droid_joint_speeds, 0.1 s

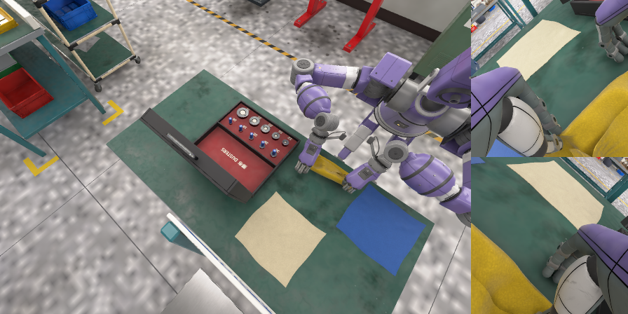R joints 111 71 -73 129 60 -70 51, 500 -221 15, 0 0 -100, 99 17 0, 48, tips 15 9 124, 21 71 126, 4 72 126, -12 72 121. L joints 129 21 -85 118 57 -88 82, 484 -54 55, 1 0 -100, -97 26 -1, 0, tips 15 -33 124, 21 -47 124, 5 -46 125, -13 -47 122. Torso joints 266. Base. Camera 1004 -182 919, -33 -30 -89, -66 76 -1

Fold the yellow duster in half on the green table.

[0.00, -0.02, 0.00, -0.04, 0.00, 0.00, -0.02, 0.69, 0.000, 0.000, 0.000, 0.000, -0.021, 0.000, 0.000, -0.015, -0.005, 0.000, -0.016, 0.000, 0.00, 0.00, 0.00, 0.00, 0.00, 0.00, 0.00, 1.00, 0.000, 0.000, 0.000, 0.000, 0.000, 0.000, 0.000, 0.000, 0.000, 0.000, 0.000, 0.000, 0.000, 0.000, 0.000, 0.00]
